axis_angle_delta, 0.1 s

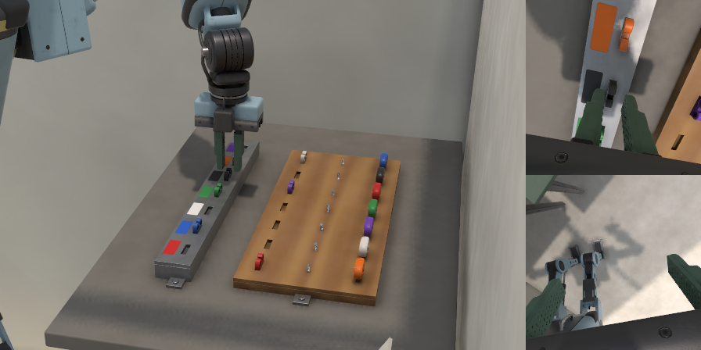R 331 -320 332, 0 0 -100, 0 -100 0, 110. L 287 478 60, 0 0 -100, 83 55 0, 20. Base. Camera 1327 -463 720, -64 63 -44, 70 72 1

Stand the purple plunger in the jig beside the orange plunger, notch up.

right position: 0.0 0.0 0.0
left position: 2.4 1.6 0.8; rotation: -0.95 -0.31 -0.05 0.1
